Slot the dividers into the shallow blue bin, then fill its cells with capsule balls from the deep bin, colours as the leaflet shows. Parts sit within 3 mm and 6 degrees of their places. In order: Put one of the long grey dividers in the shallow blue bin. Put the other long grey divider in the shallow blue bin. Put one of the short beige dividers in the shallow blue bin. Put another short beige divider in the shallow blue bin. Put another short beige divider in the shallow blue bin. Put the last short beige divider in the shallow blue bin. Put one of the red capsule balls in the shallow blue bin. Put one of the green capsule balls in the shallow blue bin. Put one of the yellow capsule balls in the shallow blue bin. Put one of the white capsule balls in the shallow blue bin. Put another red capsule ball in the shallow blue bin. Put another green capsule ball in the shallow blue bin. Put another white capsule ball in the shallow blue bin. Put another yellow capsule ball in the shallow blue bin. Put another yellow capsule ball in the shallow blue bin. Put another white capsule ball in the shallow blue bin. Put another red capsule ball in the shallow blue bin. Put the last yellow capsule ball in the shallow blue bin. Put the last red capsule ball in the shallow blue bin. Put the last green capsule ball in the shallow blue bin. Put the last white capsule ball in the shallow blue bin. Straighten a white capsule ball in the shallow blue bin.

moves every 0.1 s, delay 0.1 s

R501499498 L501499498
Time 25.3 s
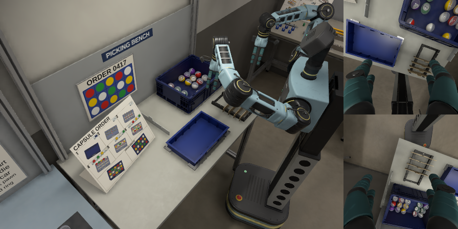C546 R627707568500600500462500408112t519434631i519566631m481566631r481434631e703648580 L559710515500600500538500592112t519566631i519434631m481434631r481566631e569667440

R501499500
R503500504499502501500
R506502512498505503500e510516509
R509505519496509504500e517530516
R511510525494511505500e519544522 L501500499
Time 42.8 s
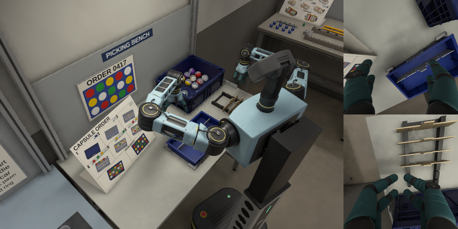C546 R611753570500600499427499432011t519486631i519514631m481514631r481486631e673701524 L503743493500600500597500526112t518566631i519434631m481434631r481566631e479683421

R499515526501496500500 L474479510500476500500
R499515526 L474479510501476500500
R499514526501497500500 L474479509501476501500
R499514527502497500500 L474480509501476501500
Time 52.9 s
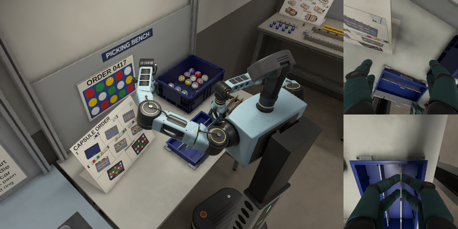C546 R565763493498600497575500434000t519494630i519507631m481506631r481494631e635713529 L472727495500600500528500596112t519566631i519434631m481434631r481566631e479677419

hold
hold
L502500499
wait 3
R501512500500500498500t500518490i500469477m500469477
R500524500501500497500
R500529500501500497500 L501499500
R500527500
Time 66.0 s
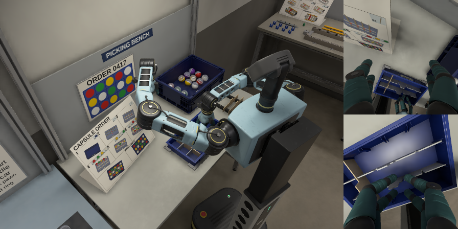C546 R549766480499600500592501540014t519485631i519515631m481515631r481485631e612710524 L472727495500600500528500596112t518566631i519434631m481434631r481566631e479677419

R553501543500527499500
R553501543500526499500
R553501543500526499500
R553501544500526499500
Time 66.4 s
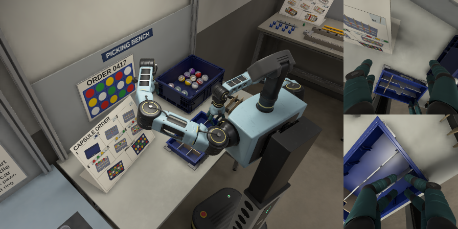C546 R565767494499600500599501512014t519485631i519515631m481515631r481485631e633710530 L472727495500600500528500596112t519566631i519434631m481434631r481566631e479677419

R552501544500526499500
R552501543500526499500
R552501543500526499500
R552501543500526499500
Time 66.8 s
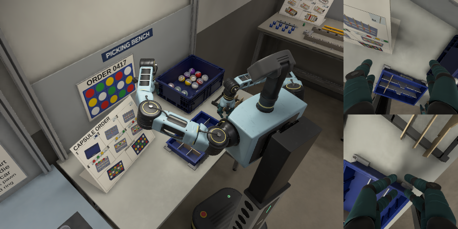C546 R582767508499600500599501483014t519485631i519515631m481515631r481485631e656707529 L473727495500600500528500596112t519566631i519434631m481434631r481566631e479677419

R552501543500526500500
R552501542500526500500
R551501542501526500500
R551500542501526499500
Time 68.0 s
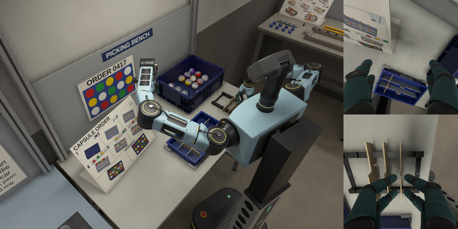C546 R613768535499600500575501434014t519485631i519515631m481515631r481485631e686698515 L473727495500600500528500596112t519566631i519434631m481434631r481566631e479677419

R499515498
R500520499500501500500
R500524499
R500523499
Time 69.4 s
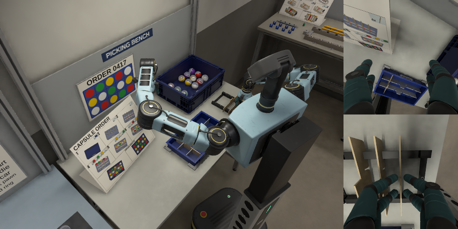C546 R613778535500600500575500433009t519488631i519513631m481512631r481488631e685702517 L473727495500600500528500596112t519566631i519434631m481434631r481566631e479677419

Rt500504500m500495500
Rt500504500i500495500m500495500r500504500
Rt500499500i500495500m500500499r500504501
Rt500501500i500499500m500498499r500501500
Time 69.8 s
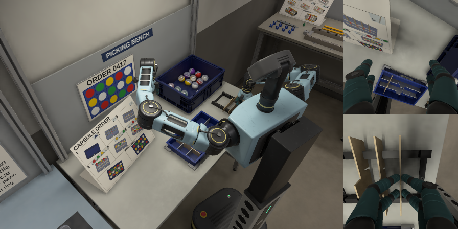C546 R613778535500600500575500433000t519492631i519508631m481508632r481491631e685702517 L473727495500600500528500596112t518566631i519434631m481434631r481566631e479677419

Rt500506498i500493497m500490496r500507497
Rt500511495i500486492m500483492r500513492
Rt500513493i500482489m500480489r500518490
Ri500482490
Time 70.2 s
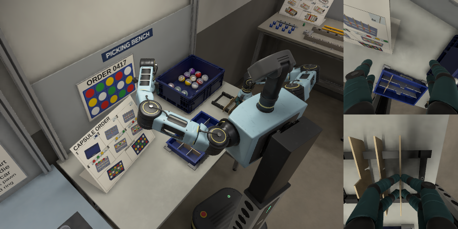C546 R613778535500600500575500433000t519493631i519507631m481507631r481492630e685702517 L473727495500600500528500596112t518566631i519434631m481434631r481566631e479677419

R499487499m500481490
R498466498i500483491
R491454491500495500500t500511495
R479458481500488500500
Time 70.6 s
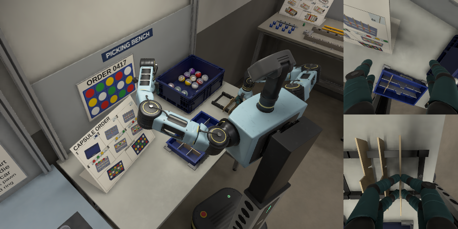C546 R613773535500600500575500434000t519493630i519506630m481506631r481493630e685701516 L473727496500600500528500596112t519566631i519434631m481434631r481566631e479677419

R468468471500480499500e477498518
R460477466500476499500e467503523
R457480463500475499500
R456482462499475500500
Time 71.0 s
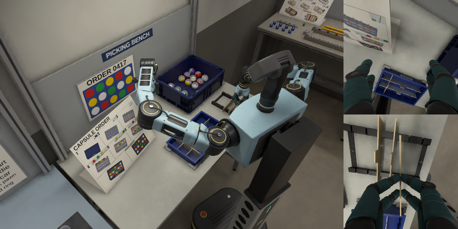C546 R603763527500600501587500450000t519493630i519506630m481506631r481493630e680700520 L473727495500600500528500596112t519566631i519434631m481434631r481566631e479678419

R456483462499475500500
R457485462499474500500
R457488462500474501500
R457491462500475501500
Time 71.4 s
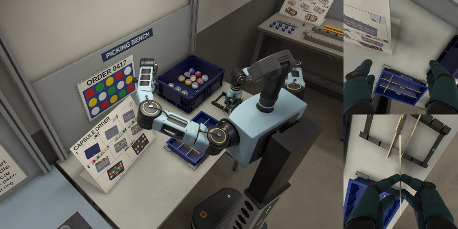C546 R588757515501600500597499477000t519493630i519506630m481506631r481493630e665702528 L473727495500600500528500596112t519566631i519434631m481434631r481566631e479678419

R457495462500475501500
R457497462500475500500e441503507
R457499462500474500500e441503503
R457499462500474501500e440501498
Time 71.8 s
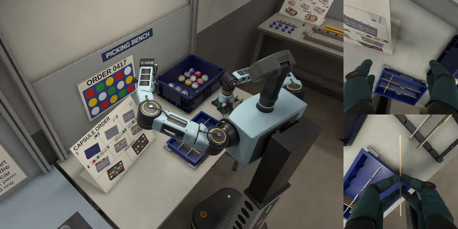C546 R574756503501600500600499505000t519493630i519506630m481506631r481493630e647704531 L473727495500600500528500596112t518566631i519434631m481434631r481566631e479678419

R457499462499475501500
R457499462499475501500
R457499462499475501500
R457500462500475501500
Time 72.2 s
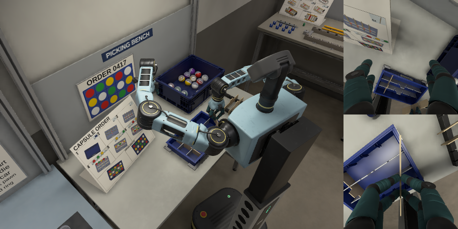C546 R560756491501600500594499533000t519493630i519506630m481506631r481493630e627704530 L473727495500600500528500596112t518566631i519434631m481434631r481566631e479678419

R457503463500475501500
R458506463500475501500
R458513463499474501500
R457520463499474501500
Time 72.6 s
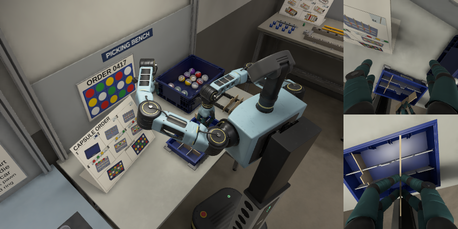C546 R546757479501600500582499558000t519493630i519506630m481506631r481493630e609704524 L472727495500600500528500596112t518566631i519434631m481434631r481566631e479678419

R464522469499479501500
R477515480500487502500
R490508490500494502500
hold
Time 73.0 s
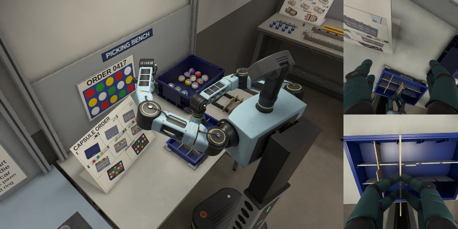C546 R535763470502600500567499574000t519493630i519506630m481506631r481493630e597706514 L472727495500600500528500596112t518566631i519434631m481434631r481566631e479678419

hold
hold
hold
R501499500
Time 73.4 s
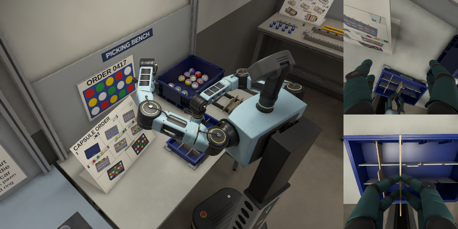C546 R534763469501600500566500575000t519493630i519506630m481506631r481493630e596706514 L473727495500600500528500596112t518566631i519434631m481434631r481566631e479678419

R502499501
hold
hold
hold
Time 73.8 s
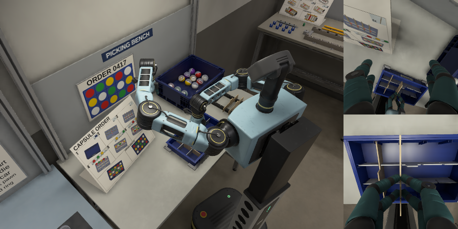C546 R534763469500600500566500575000t519493630i519506630m481506631r481493630e596706514 L472727495500600500528500596112t519566631i519434631m481434631r481566631e479678419

hold
R502509499501499501500
R503518499m500482491r500518490
R503524499
R503524499500499501500
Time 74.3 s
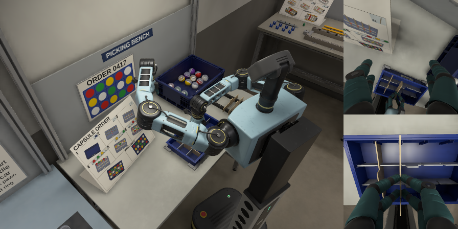C546 R534765469500600501566500575000t519493630i519506630m481506631r481493630e596707514 L472727495500600500528500596112t518566631i519434631m481434631r481566631e479678419

R502522500
R502521500
R502521499
R502520499
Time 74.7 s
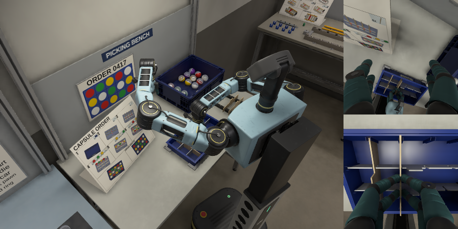C546 R535773469499600501565500576000t519493630i519506630m481506631r481493630e597710513 L472727495500600500528500596112t519566631i519434631m481434631r481566631e479678419

R502514499
hold
hold
hold
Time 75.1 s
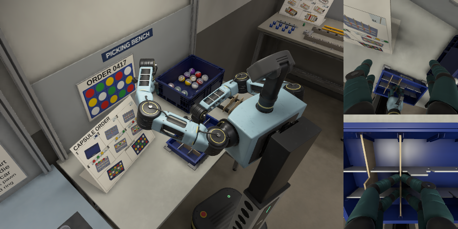C546 R535778469499600501565500576000t519493630i519506630m481506631r481493630e597713513 L472727495500600500528500596112t519566631i519434631m481434631r481566631e479678419

hold
Rt500506498i500491496m500491496r500509496
Rt500501500i500500499m500499500r500499500
Rt500498500i500502500m500502500r500498500
Rt500496500i500504500m500504500r500496500
Rt500494500i500506500m500507500r500495500
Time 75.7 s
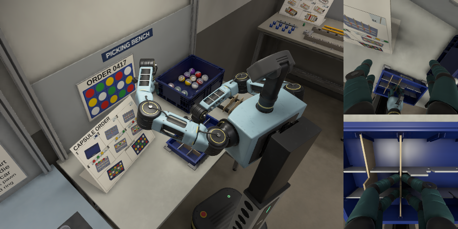C546 R535779469499600501565500576002t519491631i519509631m481508631r481491631e597713513 L472727495500600500528500596112t518566631i519434631m481434631r481566631e479678419

Rt500494500m500507499r500495500
Rt500497500m500505500r500497500
Rm500502500
R501487500
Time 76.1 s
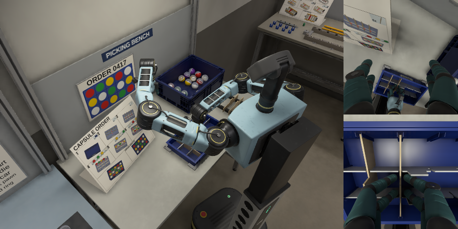C546 R535779469499600501565500576012t519485631i519514631m481515631r481486631e597713513 L472727495500600500528500596112t519566631i519434631m481434631r481566631e479678419

R502465501
R509455507500504500500
R520463518500512500500
R530480529500519499500
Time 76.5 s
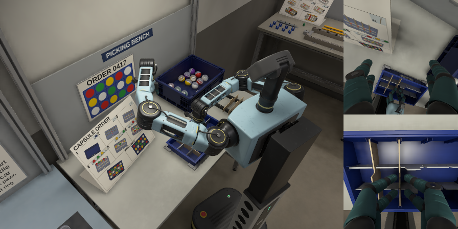C546 R536769470499600501567500574013t519485631i519514631m481515631r481486631e598709514 L472727495500600500528500596112t518566631i519434631m481434631r481566631e479678419

R537492537500523499500
R540498540500525499500
R541500541500526499500
R542501541500526499500
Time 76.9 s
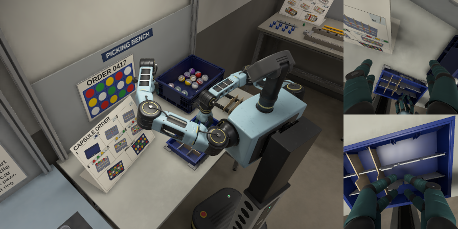C546 R547766482499600501583501556013t519485631i519514631m481515631r481486631e609707523 L472727495500600500528500596112t519566631i519434631m481434631r481566631e479678419

R542501541500526499500
R542501541500526499500
R542501541500526499500
R542501541500526499500
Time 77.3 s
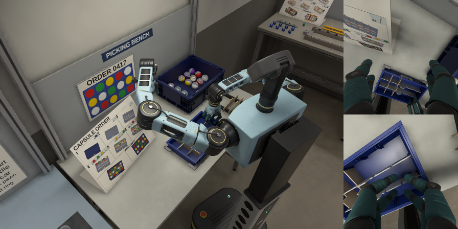C546 R559766495499600501595501530013t519485631i519514631m481515631r481486631e626707529 L472727495500600500528500596112t518566631i519434631m481434631r481566631e479678419

R542501541500526499500
R542500541500526500500
R542501540500526500500
R542501540500526499500
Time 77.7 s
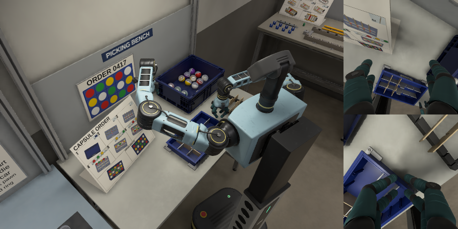C546 R573766508499600500600501501013t519485631i519514631m481515631r481486631e644706531 L473727495500600500528500596112t519566631i519434631m481434631r481566631e479678419

R541501540500526499500
R541500540500526499500
R541500540500526499500
R541500540500526500500
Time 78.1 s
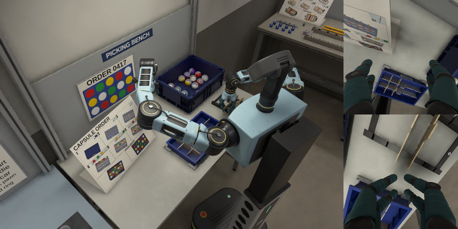C546 R586767522500600500596500473013t519485631i519514631m481515631r481486631e660704529 L473727495500600500528500596112t518566631i519434631m481434631r481566631e479678419

R540500540500525500500
R541501540501525499500
R541501540501525499500
R534500534501521499500
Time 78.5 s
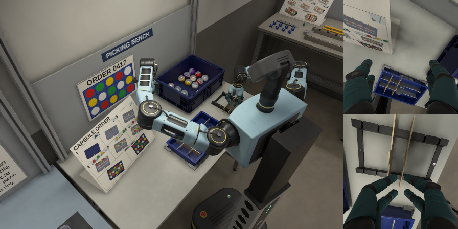C546 R599767535500600500585500447013t519485631i519514631m481515631r481486631e673702524 L473727495500600500528500596112t518566631i519434631m481434631r481566631e479678419

R522500521500514500500
hold
hold
hold
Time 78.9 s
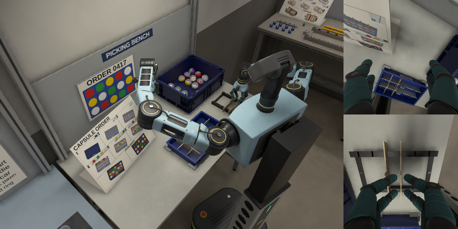C546 R606767542499600500575500434013t519485631i519514631m481515631r481486631e679700521 L473727495500600500528500596112t518566631i519434631m481434631r481566631e479678419

R500499499
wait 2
R500499498
R499499498
hold
